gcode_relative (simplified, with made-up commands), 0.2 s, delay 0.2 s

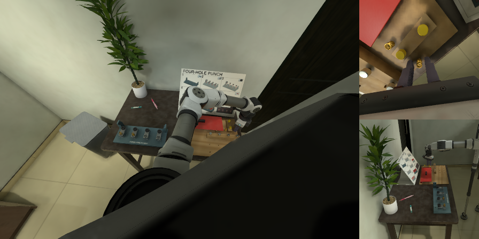R 439 -573 29, 0 0 -100, 38 -93 0, 25. Camera 235 -35 704, 53 -28 -80, -47 -88 0

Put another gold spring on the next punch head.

G91 G1 X0.0 Y0.0 Z0.0 A0.0 B0.0 C0.0 S7.4
